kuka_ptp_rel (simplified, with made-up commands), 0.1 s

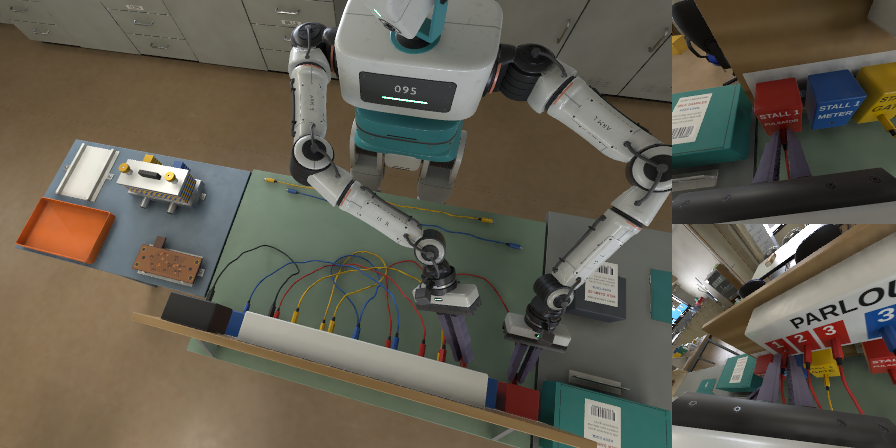R joints 92 -12 -107 61 47 -40 -60, 633 232 223, 69 46 -56, -1 -77 -64, 12. L joints 91 56 -127 86 40 -24 -107, 637 394 66, 69 1 -72, 1 -100 0, 13. Torso joints 389. Base. Camera 696 62 1096, -32 -19 -93, -25 96 -11

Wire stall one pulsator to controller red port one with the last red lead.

R: GRIP(0.0)
L: GRIP(0.5)
